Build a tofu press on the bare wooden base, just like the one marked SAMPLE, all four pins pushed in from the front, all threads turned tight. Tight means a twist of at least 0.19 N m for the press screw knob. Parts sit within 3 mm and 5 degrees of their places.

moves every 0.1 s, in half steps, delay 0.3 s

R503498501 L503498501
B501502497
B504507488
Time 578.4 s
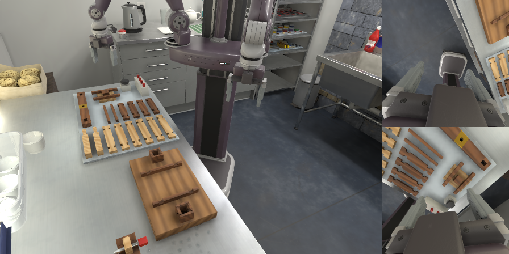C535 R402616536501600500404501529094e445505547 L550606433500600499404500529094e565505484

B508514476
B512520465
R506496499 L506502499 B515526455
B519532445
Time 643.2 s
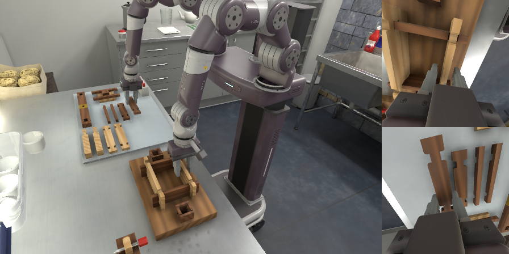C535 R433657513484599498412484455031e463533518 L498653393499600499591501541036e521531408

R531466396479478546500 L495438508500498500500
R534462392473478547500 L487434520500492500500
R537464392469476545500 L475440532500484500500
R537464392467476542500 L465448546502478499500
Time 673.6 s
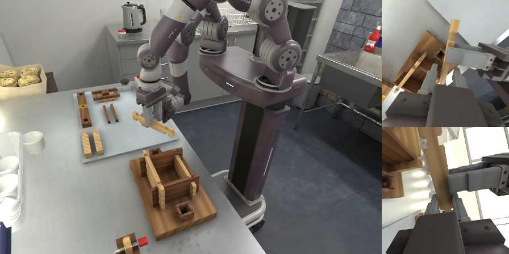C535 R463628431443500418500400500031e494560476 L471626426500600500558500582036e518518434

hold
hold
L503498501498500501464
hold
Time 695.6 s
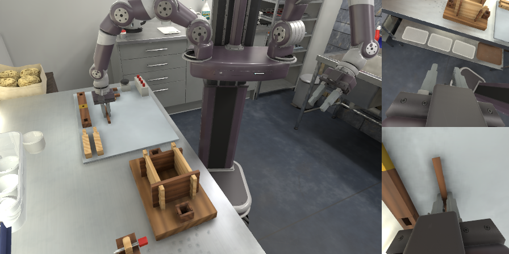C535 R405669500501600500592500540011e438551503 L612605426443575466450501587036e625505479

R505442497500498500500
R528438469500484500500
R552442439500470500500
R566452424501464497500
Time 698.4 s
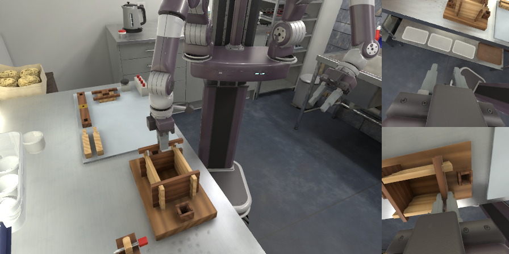C535 R482637407500600502459499591011e493524447 L612605426443575466450501587036e625505479

hold
R498498501
hold
hold
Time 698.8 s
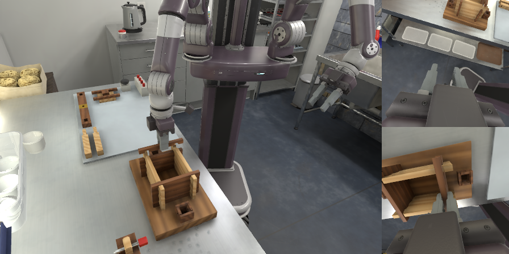C535 R482637407500600501459499591011e493524447 L612605426443575466450500587036e625505479

hold
R499504503499500498500
R499510503
R501514502
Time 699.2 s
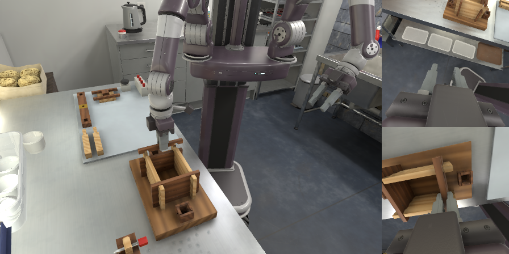C535 R482637407500600501459499591011e493524447 L612605426443575466450500587036e625505479

R501516502498500501500
R499518503
R499518503
R501516502
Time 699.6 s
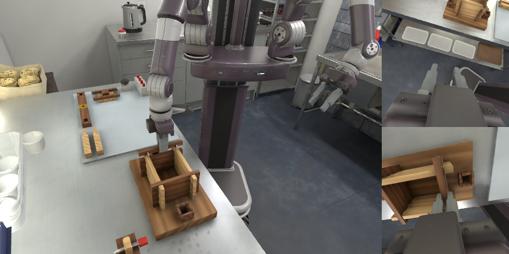C535 R482641407501600501459500591011e493527446 L612605426443575466450500587036e625505479

R501512502
R499506503
hold
hold
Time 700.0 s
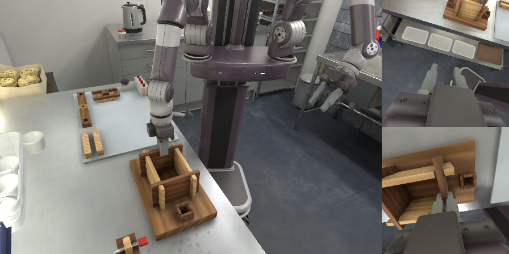C535 R482644407501600501459500591011e492529445 L612605426443575466450501587036e625505479

hold
R501502502500500500515
hold
hold
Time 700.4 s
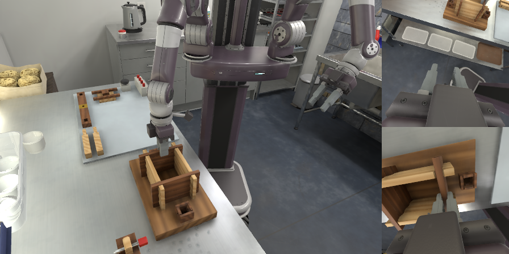C535 R482644407501600500459500591011e492529445 L612605426443575466450500587036e625505479

R498496501
R499490503
R499480503
R499468503
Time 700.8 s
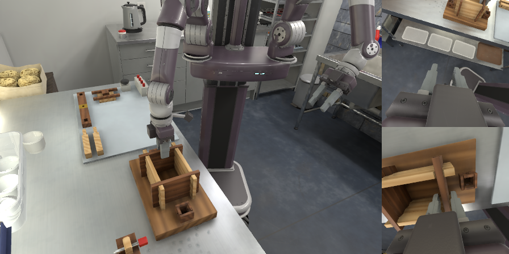C535 R482645407501600501459500591026e492530445 L612605426443575466450500587036e625505479

R499456503
R482456513498510497506
R450468536497528492500
R428488554498542489500
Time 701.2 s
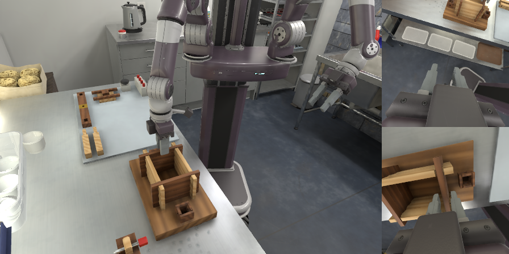C535 R482639407501600500459500591026e493525447 L612605426443575466450500587036e625505479

R419506560495546489500
R419518560495546489500
R421522559495544489500
R421524559496544490500
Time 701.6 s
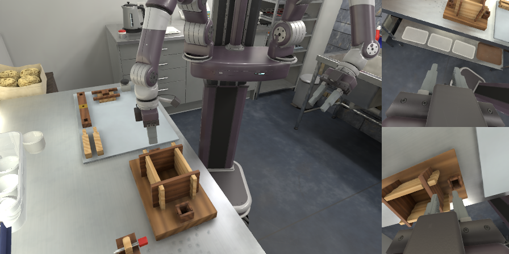C535 R468635416508600496485505599032e483521455 L612605426443575466450500587036e625505479

R421526559496544490500
R421528559496544490500
R424528559496544490500
R423528558495544489500
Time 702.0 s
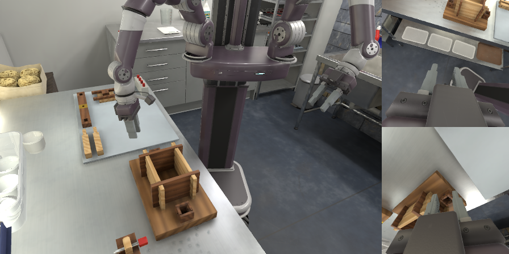C535 R451641428514598489520508598032e468525462 L612605426443575466450500587036e625505479

R423528558496544490500
R423528558496544490500
R423528558496544490500
R423528558496542490500
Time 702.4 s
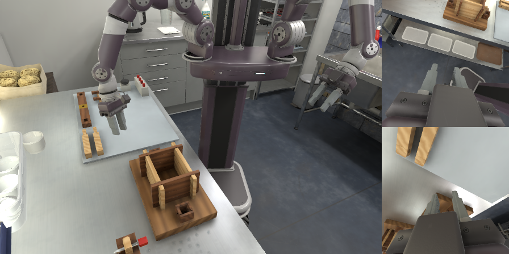C535 R434647440518597481551507586032e455533472 L612605426443575466450500587036e625505479

R423530558496542490500
R426532555496542490500
R431534552496542490500
R443532545497534492500
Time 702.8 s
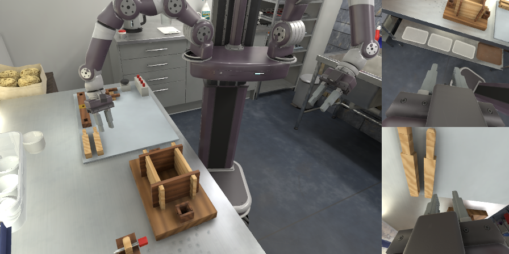C535 R417654452518594472576504565032e444543483 L612605426443575466450501587036e625505479

R460524534497524495500
R476514522499516498500
hold
R500500500
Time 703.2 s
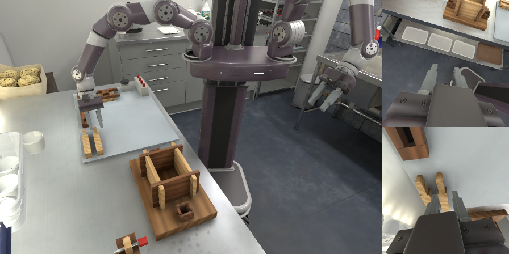C535 R404661462517592466590499543032e437554492 L611605426443575466450501587036e625505479

hold
hold
hold
hold
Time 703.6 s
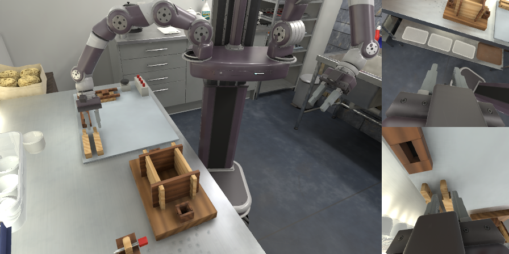C535 R403662463516592465591499540032e437555493 L612605426443575466450501587036e625505479

hold
hold
R504504500
R506512499
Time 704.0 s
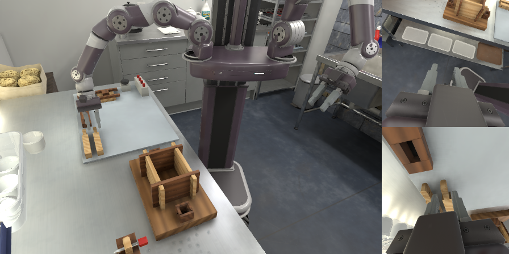C535 R403662463516592465591499540032e437555492 L612605426443575466450501587036e625505479

R504520500
R502522499
R503520501
R503514501
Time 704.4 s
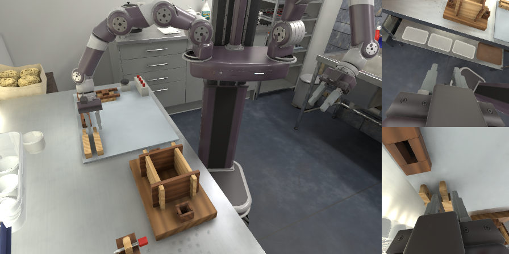C535 R403664462516592465591499541032e437557492 L612605426443575466450501587036e625505479

R501506502
R501500502
hold
R501498502500500500468
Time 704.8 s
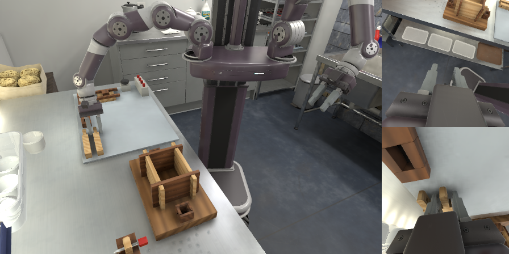C535 R403668462516592465591499541032e436560492 L612605426443575466450501587036e625505479

hold
R500498500
hold
hold
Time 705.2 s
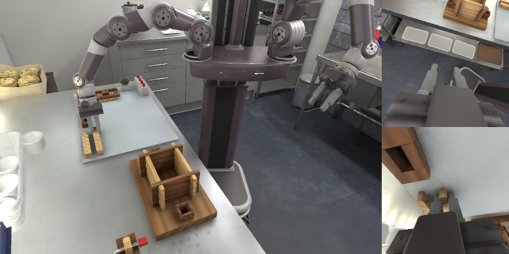C535 R403668462516592466591499541014e436561492 L612605426443575466450501587036e625505479

hold
R503486501
R503470501
R501452502
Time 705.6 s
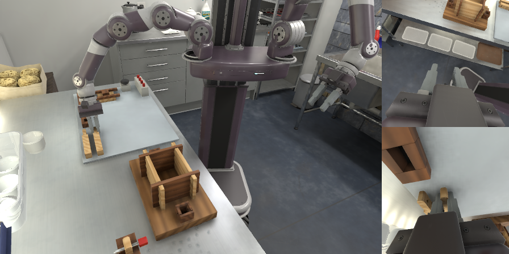C535 R403668462516593466591499541014e436560492 L611605426443575466450501587036e625505479

R505440497499498503500
R521430473491490513500
R540426447485480521500
R552428432480472529500
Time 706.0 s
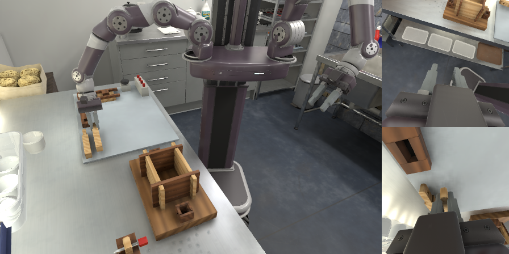C535 R403659462515593465591501541014e438552492 L611605426443575466450501587036e625505479

R558434426480470532500
R560440422478470533500
R561444420478468533500
R562446419477468535500
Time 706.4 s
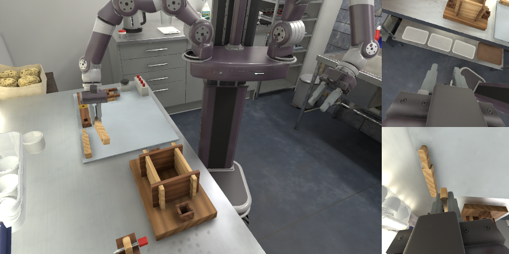C535 R413644448503590456580524555014e448535487 L612605426443575466450501586036e625505479

R563448416476466536500
R563450416476466536500
R564452418478466537500
R567454415478466537500
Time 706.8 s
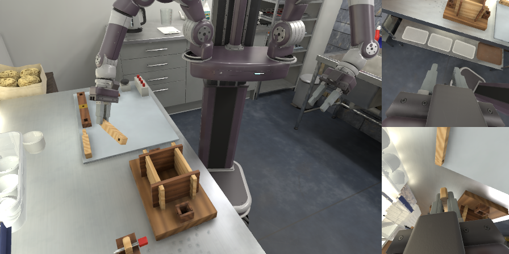C535 R426633431493581441555552565014e464528483 L612605426443575466450501586036e625505479

R568454413477466538500
R568456413477466538500e552512489
R569458414478466540500e537506479
R569460414478464540500e527504471
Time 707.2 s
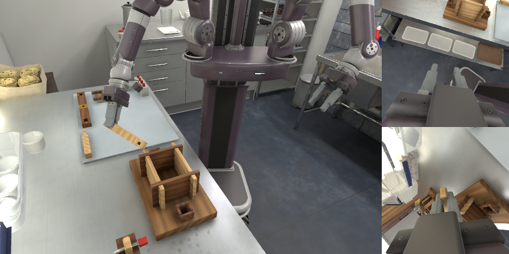C535 R440624413488567427521573565014e479529482 L612605426443575466450501586036e625505479

R569460414476464541500e519504467
R569464417476466541500e518508465
R569466422479466542500e522520472 Le502500499
R569470426480466540500
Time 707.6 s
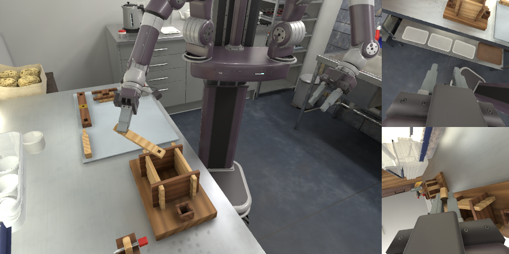C535 R455616394491552415482583552014e486530476 L612605426443575466450501587036e625505479

R567472430482464542500
R564478436483464541500
R561486443486466542500
R559494451487466543500
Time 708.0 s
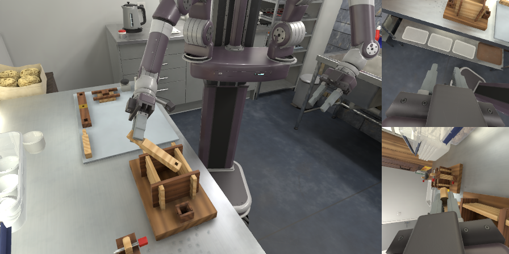C535 R470610378500537407446578532014e491535470 L612605426443575466450501586036e625505479

R557500460487464543500
R553504467490464544500
R550510474493464545500
R548514479493464545500
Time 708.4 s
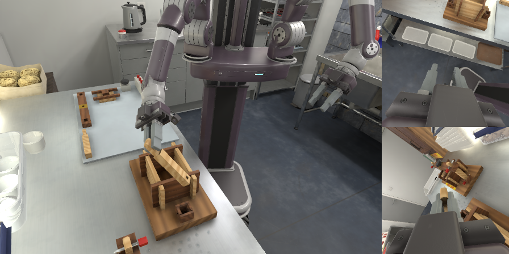C535 R483609367513530406419558507014e493540465 L612605426443575466450501586036e625505479

R548516482493466542500
R547518485494466544500
R544520487493466542500
R534516490495472534500
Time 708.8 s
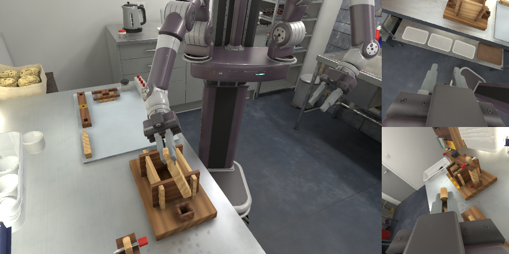C535 R493612361528532409406528481014e494545461 L612605426443575466450501586036e625505479

R525510494498480523500
R512502497499490513500
R504500502
hold
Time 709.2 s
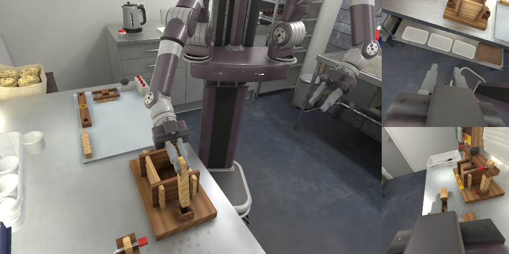C535 R501616359537537415408503461014e494548457 L612605426443575466450500587036e625505479

hold
hold
hold
R499498503
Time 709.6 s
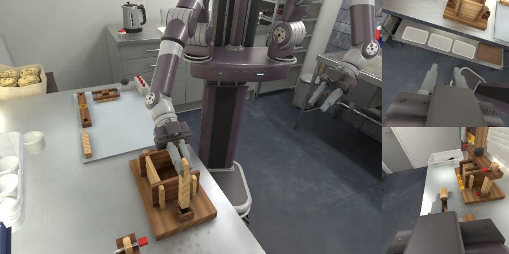C535 R501616359538538415408501460014e495548457 L612605426443575466450501587036e625505479

hold
hold
R499498503
hold
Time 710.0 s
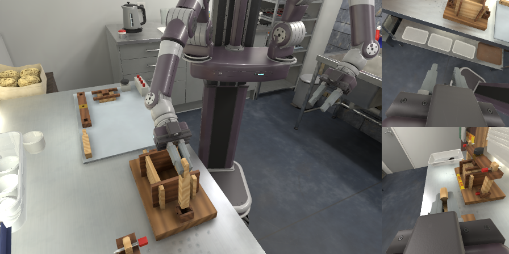C535 R501617359538538415408501460014e495548457 L612605426443575466450500587036e625505479

hold
R503502501
R504508500500498500500
R503512498
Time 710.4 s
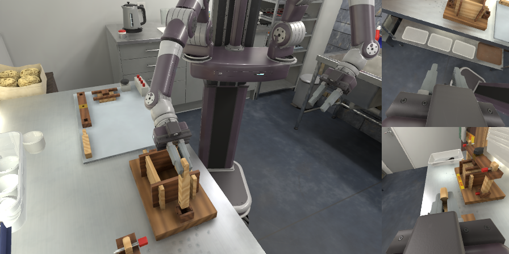C535 R501617359538538415408501460014e494548457 L612605426443575466450500587036e625505479

R503516498
R503520501
R501522502
R499526503
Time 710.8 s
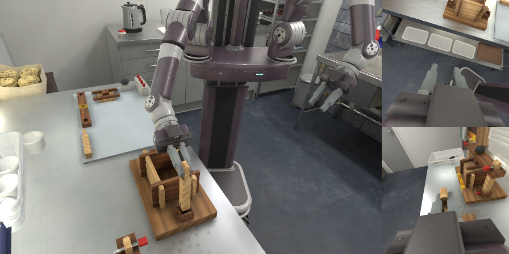C535 R502620358538538416409501459014e494551456 L612605426443575466450501587036e625505479

R499528503501500502500
R499524503
R501516502
R499508503
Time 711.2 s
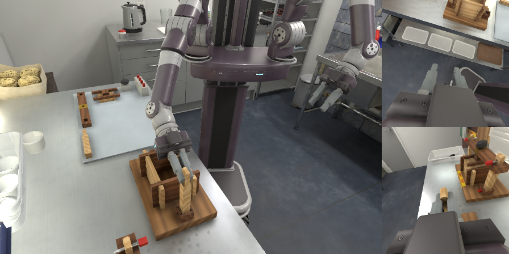C535 R502626358538538416409501459014e494555455 L612605426443575466450501587036e625505479

hold
hold
hold
R501500502500500500518
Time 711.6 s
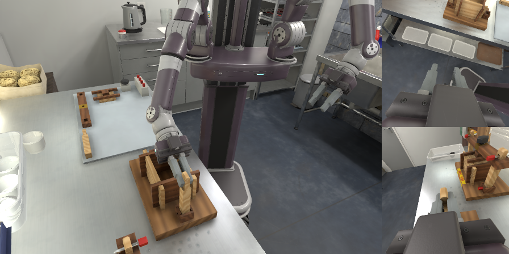C535 R502628358538538416409501459014e494557454 L612605426443575466450501587036e625505479

hold
hold
hold
R496494509
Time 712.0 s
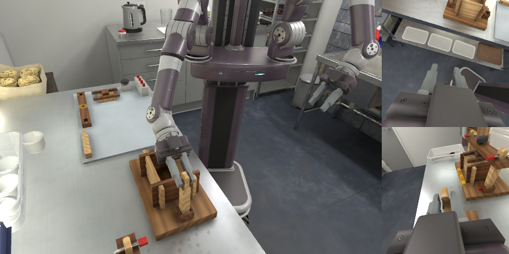C535 R502628358538538416409501459032e494557454 L612605426443575466450500587036e625505479

R492490521
R484484536
R479476549
R469476567504506500524
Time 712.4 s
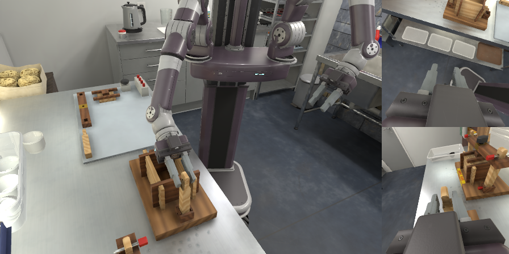C535 R501628360538538416409501459032e494556455 L612605426443575466450500587036e625505479

R455484582513518494500e489436540 Le498500501
R445492593518528491500
R440500596519534488500
R440508596519538486500
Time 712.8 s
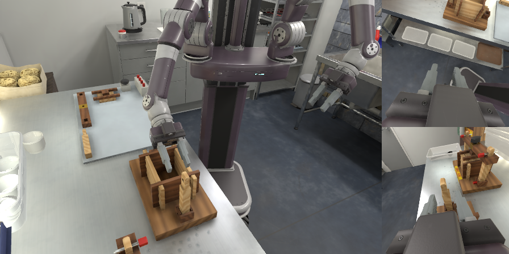C535 R494624374533541415406504465056e492546464 L612605426443575466450500587036e625505479

R439510595520540483500
R436512594518542479500
R435514597515544479500
R437516596513544480500
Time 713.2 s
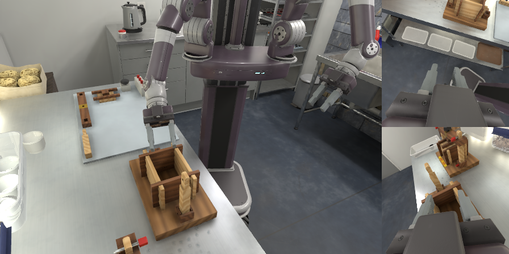C535 R481624394515551415402517493056e491537475 L612605426443575466450500587036e625505479

R437518596512544478500
R437518596512544478500
R437518599512544478500
R437520599511544476500
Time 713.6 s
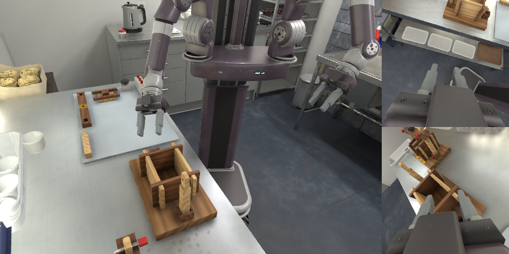C535 R467628414497558419409531526056e489531484 L612605426443575466450500587036e625505479

R439520599511544476500
R439520599512546478500
R440520601512546478500
R440520601511546476500
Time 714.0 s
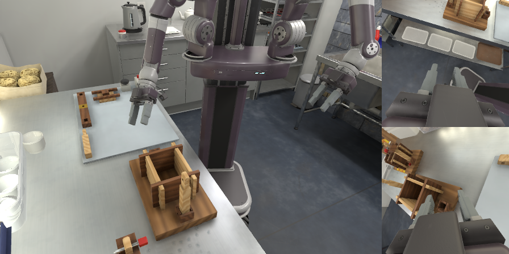C535 R454632435483567427428542556056e484529491 L612605426443575466450500587036e625505479

R440520601510546478500
R441522603510546478500
R444522603511546476500
R444520603512546478500
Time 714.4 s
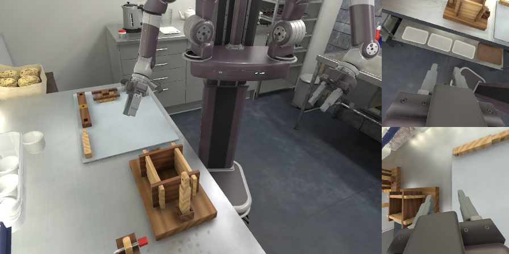C535 R441636456473575440458547578056e478527498 L612605426443575466450500587036e625505479

R444520603511546479500
R444520603511546479500
R445520605511546476500
R447520604511546476500
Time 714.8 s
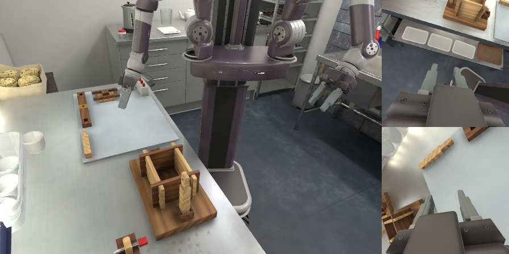C535 R429641478469584456494545589056e470527505 L612605426443575466450500587036e625505479

R447520604511546479500
R446520602511546479500
R449520603511546476500
R452518596511542479500
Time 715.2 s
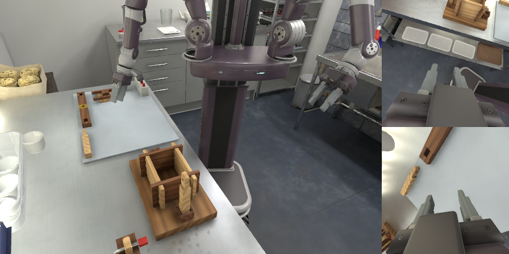C535 R418646499472592472531537588056e458527514 L612605426443575466450501587036e625505479

R454516585508538483500
R459516578508536486500
R459518578508536483500
R456518581508536483500
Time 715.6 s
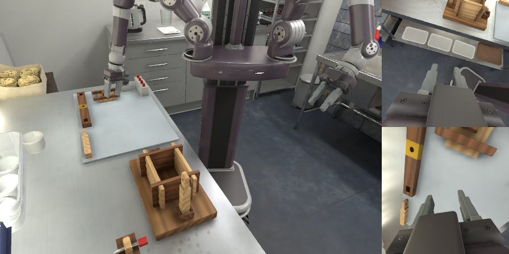C535 R407650519481597485561524576056e443529523 L611605426443575466450501587036e625505479

R457520586510538482500
R455522587510540482500
R462520578509536485500
R472516557507526489500
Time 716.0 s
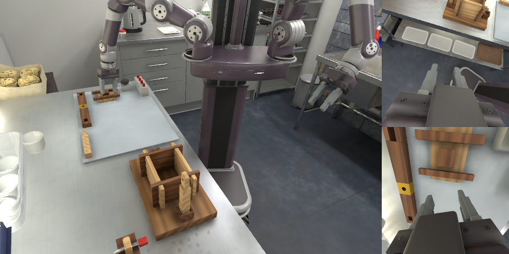C535 R398654536491599494581511558056e439538529 L612605426443575466450501587036e625505479

R483508534506516494500
R494502513
R499498503
R502498499500500500500
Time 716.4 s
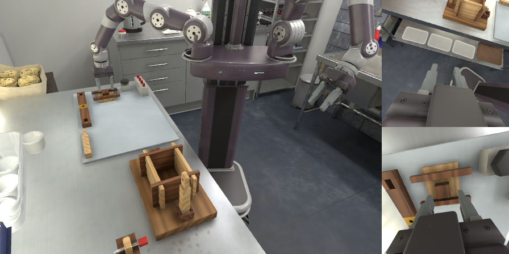C535 R391658548501600499591500541056e437550534 L611605426443575466450501587036e625505479

hold
R500498500
hold
R499500498 Le497506507
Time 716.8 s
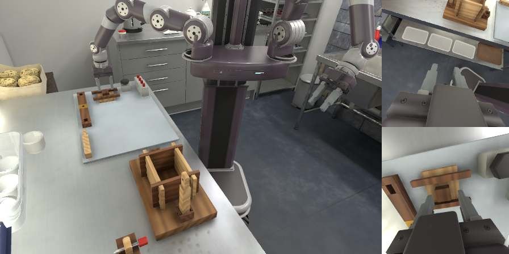C535 R391658549501600500592499540056e437551534 L612605426443575466450501587036e625505479

R496506498
R495516496
R496522498
R499524498
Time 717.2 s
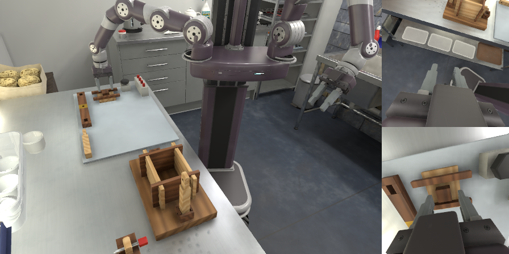C535 R391659549501600500592499540056e437552533 L612605426443575466450501586036e625506480

R502520499
R502510499
hold
hold
